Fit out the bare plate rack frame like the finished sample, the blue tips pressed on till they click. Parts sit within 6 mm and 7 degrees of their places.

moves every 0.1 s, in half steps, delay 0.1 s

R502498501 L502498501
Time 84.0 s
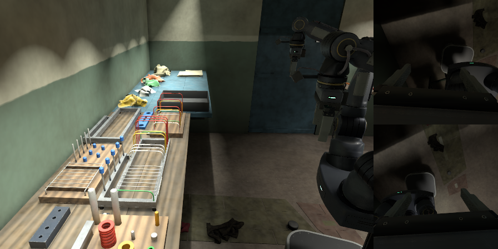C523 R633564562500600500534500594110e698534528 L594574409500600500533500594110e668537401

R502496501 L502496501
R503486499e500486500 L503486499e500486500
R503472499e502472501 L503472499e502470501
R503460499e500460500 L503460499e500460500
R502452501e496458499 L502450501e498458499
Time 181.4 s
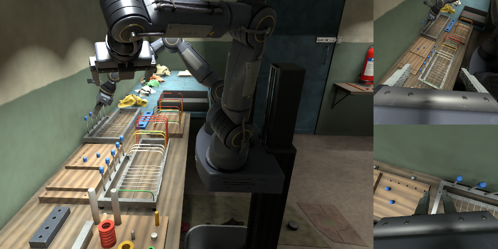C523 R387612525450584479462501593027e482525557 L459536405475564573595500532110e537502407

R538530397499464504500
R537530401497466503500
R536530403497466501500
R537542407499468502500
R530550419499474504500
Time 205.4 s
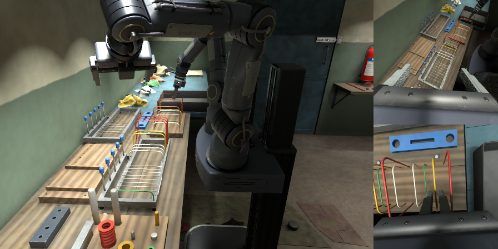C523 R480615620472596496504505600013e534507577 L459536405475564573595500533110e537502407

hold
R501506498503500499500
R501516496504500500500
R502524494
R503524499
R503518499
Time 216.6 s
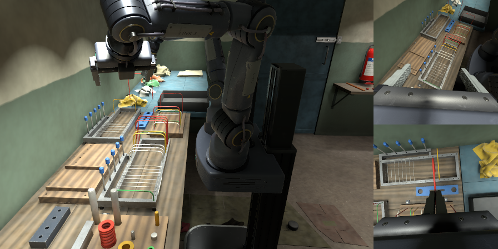C523 R429575614460592501505501600002e520512580 L459536405475564573595500533110e537502407

R408502536
R422534533
R442566525
R466586517
R483590511
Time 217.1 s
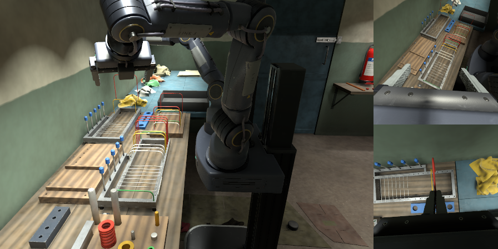C523 R409582622460592501504501600002e503525586 L458536405475564573595500533110e537502407

R492578504
R498552499502500501500
R501526498
hold
hold
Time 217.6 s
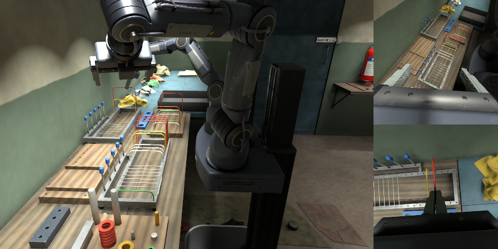C523 R406600623460591502505500600002e499530589 L459536405475564573595500533110e537502407

hold
R502500501
R502502501
R504506500
R504508500
R503510499
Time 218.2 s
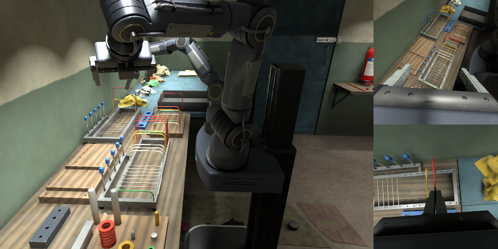C523 R407601624460592502505500600002e499530589 L459536405475564573595500533110e537502407

R503510499
R503510499
R502508501
R502508501
R502510501
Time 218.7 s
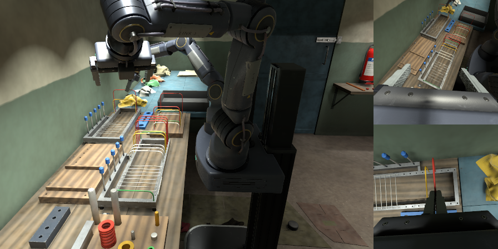C523 R407604624460591502505500600002e499531589 L459536405475564573595500533110e537502407

R502510501
R502510501
R502508501
R503506499
hold
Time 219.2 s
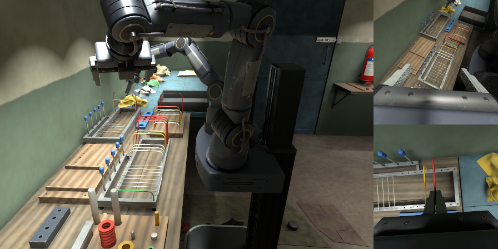C523 R407607624460592502505500600002e498532590 L459536405475564573595500533110e537502407

hold
hold
R502498501500500500510
hold
hold
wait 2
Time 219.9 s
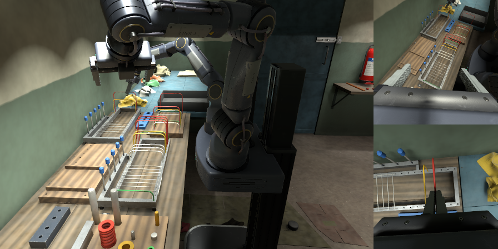C523 R407607624460591502505500600013e498532590 L459536405475564573595500533110e537502407

hold
R503492499
R505470498
R514454497
R538454491501500503500
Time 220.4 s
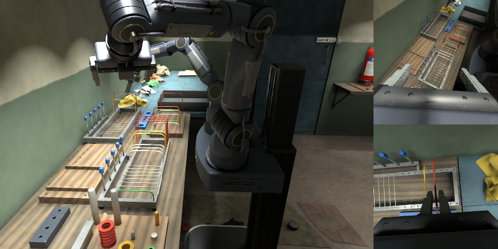C523 R408602624459591502505500600012e500530589 L459536405475564573595500532110e537502407

R562470487500500504500
R585492485500500504500
R594514482500500504500
R599526481500500506500
R597530480
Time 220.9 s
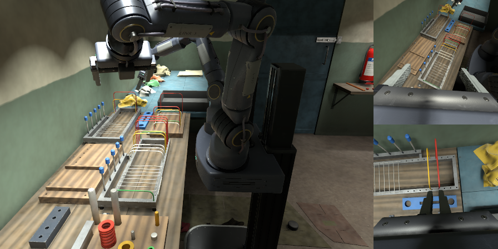C523 R429602620455589503505499600012e519516586 L459536405475564573595500532110e537502407

R595532480500500504500
R594534482500500504500
R596534482500500504500
R597534480500500504500
R597532480500498504500
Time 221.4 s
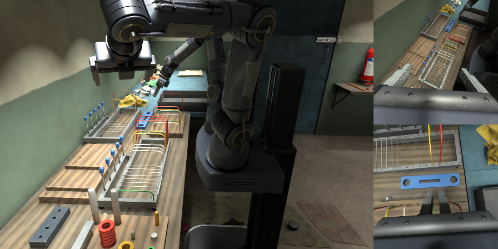C523 R455611615451587504505499600012e534510580 L459536405475564573595500532110e537502407

R594534482500498504500
R590536482500500504500
R578536486500500504500
R555536490
R534538494499498502500
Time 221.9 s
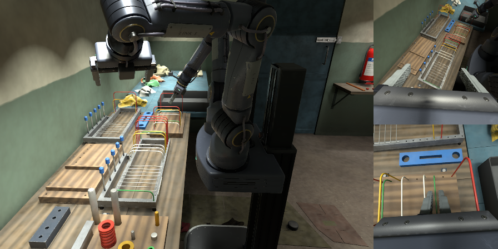C523 R477621611447585504505498600012e542508578 L459536405475564573595500532110e537502407

R516540497
R507536498
R503520499
hold
hold
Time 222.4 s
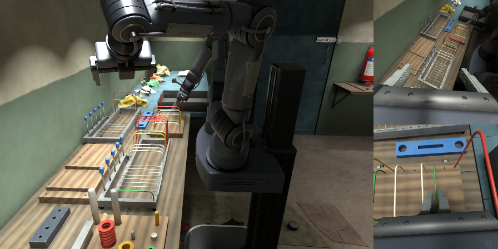C523 R479628610447585503504499600012e543512585 L459536405475564573595500532110e537502407

R500510500e508510514
R500520500498500499500
R502524501
R501520498
R501514498499500502500
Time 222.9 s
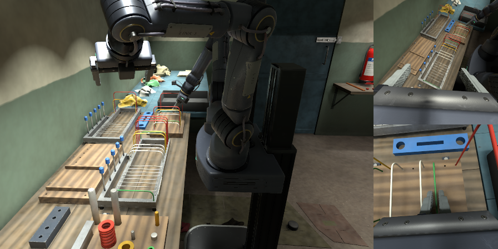C523 R479633610447585503504500600012e544515589 L459536405475564573595500533110e537502407

R502508501
hold
hold
R501498498500500500487
hold
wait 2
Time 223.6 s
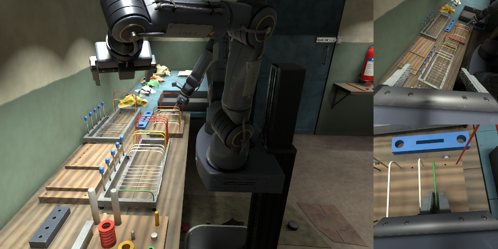C523 R479634610447585502505500600010e545517591 L459536405475564573595500533110e537502407

hold
hold
R503494499
R502474501
R499450502
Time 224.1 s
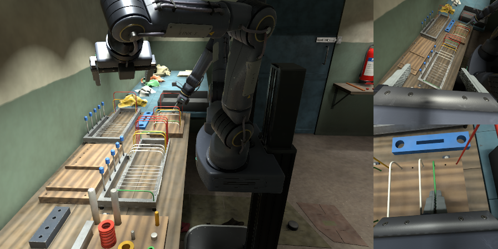C523 R479632610447585502504500600002e545515589 L459536405475564572595500533110e537502407

R488424504
R475408510
R459408519
R445418527
R432424533
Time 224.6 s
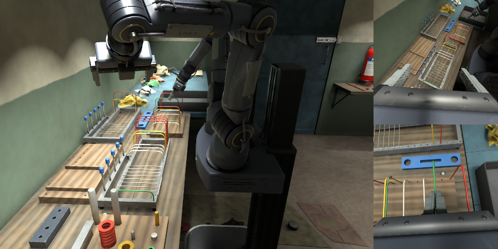C523 R470610614447585502504500600002e542506574 L459536405475564573595500533110e537502407

R427428535
R427432535
R427432535
R432440533
R438450530
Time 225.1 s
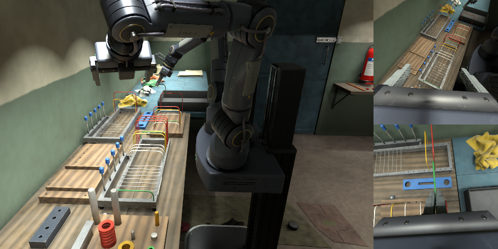C523 R452593623447585502504500600002e538508577 L459536405475564573595500533110e537502407

R445474527
R453502523
R445530527
R432548533
R425562536
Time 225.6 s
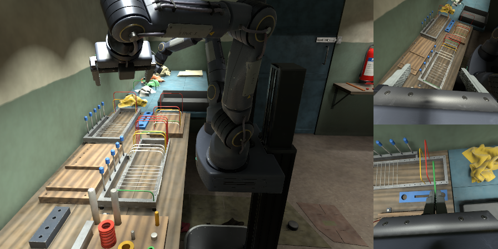C523 R434594631447585502504500600002e526518590 L459536405475564573595500533110e537502407

R425564536
R427564535
R427564535
R432570533
R441572527
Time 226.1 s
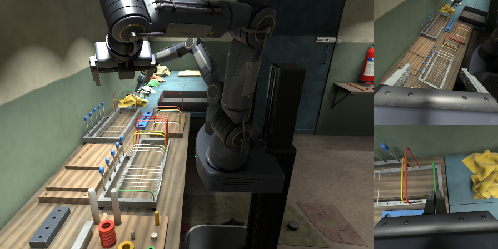C523 R413613641447585502504501600002e507538600 L459536405475564573595500533110e537502407

R461562520
R481546510
R494524504
hold
R503498499
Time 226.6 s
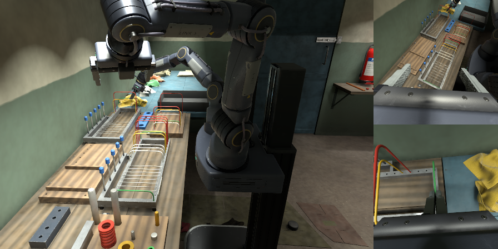C523 R407623644447585502505500600002e501548602 L459536405475564573595500533110e537502407

hold
hold
R503502499
R503506499
R503508499
R501508498
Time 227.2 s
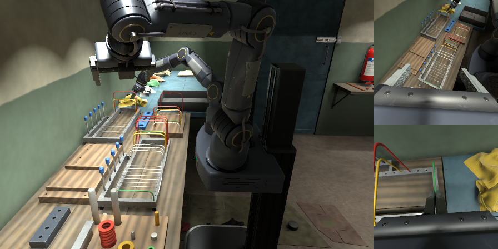C523 R407625644447585502504500600002e500549602 L459536405475564572595500533110e537502407

R501508498
R503508499
R503510499
R503510499
R503508499
